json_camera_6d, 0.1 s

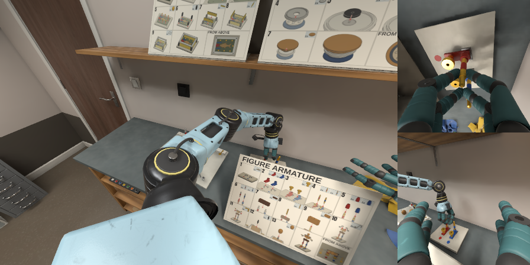R 513 96 389, -10 -55 83, 100 -6 8, 112, tips 19 -66 131, 19 66 131, -19 66 131, -19 -66 131. L 390 133 722, 20 87 45, 52 -49 70, 4, tips 18 9 131, 19 -11 132, -19 -6 130, -19 5 130. Base. Head 72 38. Camera 655, 0 -78 -62
{"right": {"position": [0.513, 0.096, 0.389], "rotation": [-0.006, -0.831, -0.556, 0.995, -0.058, 0.077], "gripper": 0.112, "thumb": [0.019, -0.066, 0.131], "index": [0.019, 0.066, 0.131], "middle": [-0.019, 0.066, 0.131], "ring": [-0.019, -0.066, 0.131]}, "left": {"position": [0.390, 0.133, 0.722], "rotation": [-0.826, -0.094, 0.555, 0.524, -0.487, 0.698], "gripper": 0.004, "thumb": [0.018, 0.009, 0.131], "index": [0.019, -0.011, 0.132], "middle": [-0.019, -0.006, 0.130], "ring": [-0.019, 0.005, 0.130]}, "base": [0.000, 0.000, 0.000], "head": [1.264, 0.668]}

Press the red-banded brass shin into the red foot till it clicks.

{"right": {"position": [0.513, 0.095, 0.390], "rotation": [-0.005, -0.832, -0.554, 0.995, -0.058, 0.078], "gripper": 0.112, "thumb": [0.019, -0.066, 0.131], "index": [0.019, 0.066, 0.131], "middle": [-0.019, 0.066, 0.131], "ring": [-0.019, -0.066, 0.131]}, "left": {"position": [0.390, 0.141, 0.728], "rotation": [-0.826, -0.094, 0.556, 0.526, -0.484, 0.699], "gripper": 0.000, "thumb": [0.019, -0.011, 0.120], "index": [0.019, 0.022, 0.111], "middle": [-0.019, 0.021, 0.113], "ring": [-0.019, -0.022, 0.112]}, "base": [0.000, 0.000, 0.000], "head": [1.264, 0.669]}
